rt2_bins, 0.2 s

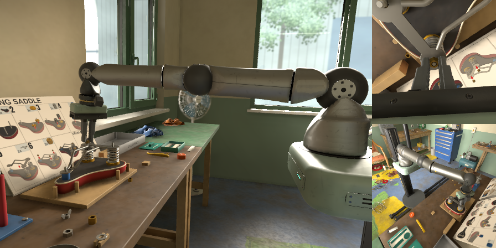R 804 -2 130, 11 -1 -99, 51 86 4, 13. Base. Camera 270 707 313, 24 -96 -15, -97 -25 3

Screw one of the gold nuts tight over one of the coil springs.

0 128 128 128 137 128 45 230 128 128 128
